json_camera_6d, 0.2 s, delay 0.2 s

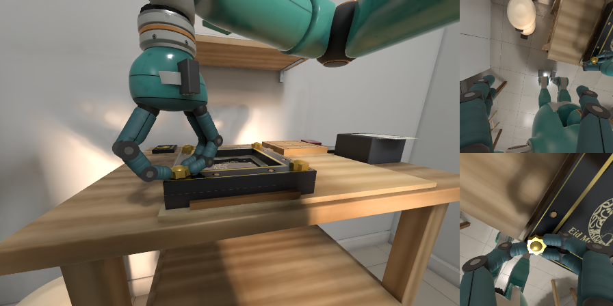R -68 31 209, 1 98 22, 68 -17 71, 20, tips 0 -21 130, 12 17 130, -12 16 130. L -278 -160 50, 0 97 22, 93 -8 36, 126, tips 0 75 145, 12 -74 147, -12 -74 147. Base. Camera 925, 0 -97 -22
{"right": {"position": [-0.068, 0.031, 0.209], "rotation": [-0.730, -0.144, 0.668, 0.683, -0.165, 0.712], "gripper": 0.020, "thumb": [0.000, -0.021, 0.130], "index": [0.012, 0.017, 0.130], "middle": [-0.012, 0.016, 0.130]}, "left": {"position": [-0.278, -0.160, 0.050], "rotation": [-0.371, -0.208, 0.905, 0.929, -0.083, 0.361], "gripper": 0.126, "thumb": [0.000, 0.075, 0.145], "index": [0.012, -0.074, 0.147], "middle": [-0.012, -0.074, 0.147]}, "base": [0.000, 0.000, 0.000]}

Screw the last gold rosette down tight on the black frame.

{"right": {"position": [-0.068, 0.029, 0.211], "rotation": [-1.000, 0.006, -0.013, -0.014, -0.223, 0.975], "gripper": 0.028, "thumb": [0.000, -0.025, 0.130], "index": [0.012, 0.021, 0.131], "middle": [-0.012, 0.020, 0.130]}, "left": {"position": [-0.278, -0.160, 0.050], "rotation": [-0.371, -0.208, 0.905, 0.929, -0.083, 0.361], "gripper": 0.126, "thumb": [0.000, 0.075, 0.145], "index": [0.012, -0.074, 0.147], "middle": [-0.012, -0.074, 0.147]}, "base": [0.000, 0.000, 0.000]}
